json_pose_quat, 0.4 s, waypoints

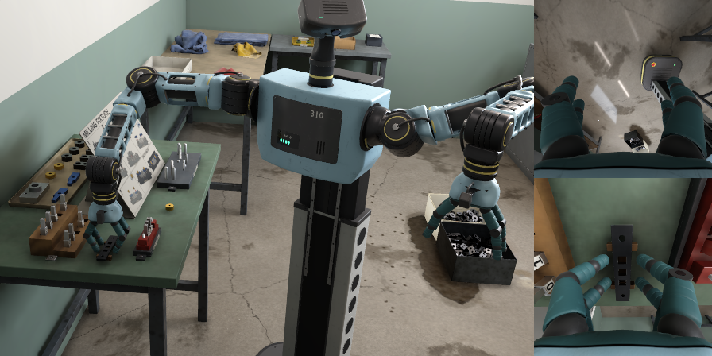R 420 -407 25, 0 0 -100, -50 87 0, 35, tips 19 -26 131, 19 25 131, -19 26 131, -19 -25 131. L 329 472 318, 0 0 -100, 0 -100 0, 112, tips 19 66 131, 19 -66 131, -19 -66 131, -19 66 131. Base. Camera 1369 649 867, -78 -47 -41, -53 84 5
{"right": {"position": [0.420, -0.407, 0.025], "rotation": [0.001, -0.256, 0.967, 0.002], "gripper": 0.035, "thumb": [0.019, -0.026, 0.131], "index": [0.019, 0.025, 0.131], "middle": [-0.019, 0.026, 0.131], "ring": [-0.019, -0.025, 0.131]}, "left": {"position": [0.329, 0.472, 0.318], "rotation": [0.000, 1.000, 0.000, -0.001], "gripper": 0.112, "thumb": [0.019, 0.066, 0.131], "index": [0.019, -0.066, 0.131], "middle": [-0.019, -0.066, 0.131], "ring": [-0.019, 0.066, 0.131]}, "base": [0.000, 0.000, 0.000]}

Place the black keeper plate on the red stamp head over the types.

{"right": {"position": [0.421, -0.407, 0.023], "rotation": [-0.003, -0.256, 0.967, -0.001], "gripper": 0.028, "thumb": [0.019, -0.020, 0.131], "index": [0.019, 0.019, 0.131], "middle": [-0.019, 0.019, 0.131], "ring": [-0.019, -0.019, 0.131]}, "left": {"position": [0.329, 0.473, 0.318]}}
